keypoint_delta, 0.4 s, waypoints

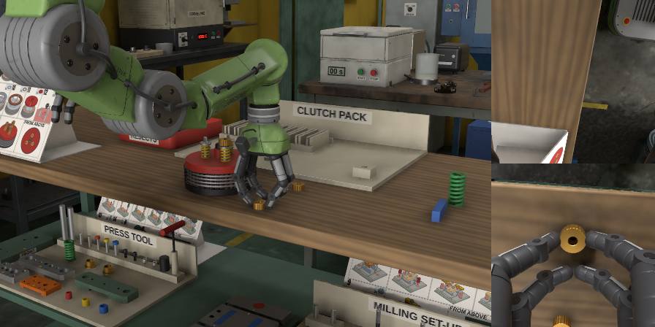R 30 388 1110, 0 100 -1, -87 0 49, 21, tips 18 -18 146, 18 19 146, -18 8 142, -18 -8 142. L -339 265 1328, 0 100 0, -48 0 -88, 126, tips 18 91 135, 18 -91 136, -18 -90 136, -18 91 136. Base. Camera 1302, 0 28 96, 100 2 0

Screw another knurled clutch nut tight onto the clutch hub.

R500497500486499507513499492t500510497i500488496m500498500r500502500 L500500500502500504498500496t500500500i500501500m500500500r500500500 B500500500
